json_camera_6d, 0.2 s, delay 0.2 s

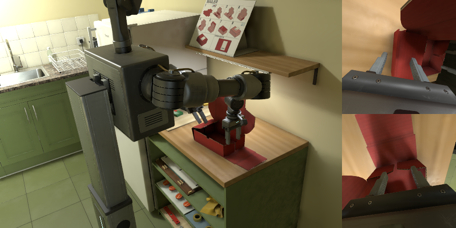R 309 126 1439, 7 90 43, -81 30 -50, 61. L 176 41 1628, 51 84 17, 39 -5 -92, 60. Base. Camera 843, -8 -90 -43
{"right": {"position": [0.309, 0.126, 1.439], "rotation": [0.582, 0.311, -0.751, -0.810, 0.302, -0.502], "gripper": 0.061}, "left": {"position": [0.176, 0.041, 1.628], "rotation": [0.766, -0.533, 0.358, 0.394, -0.050, -0.918], "gripper": 0.060}, "base": [0.000, 0.000, 0.000]}

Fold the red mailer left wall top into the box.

{"right": {"position": [0.310, 0.134, 1.442], "rotation": [0.579, 0.313, -0.753, -0.812, 0.299, -0.501], "gripper": 0.062}, "left": {"position": [0.192, 0.061, 1.606], "rotation": [0.769, -0.532, 0.355, 0.432, 0.022, -0.902], "gripper": 0.030}, "base": [0.000, 0.000, 0.000]}
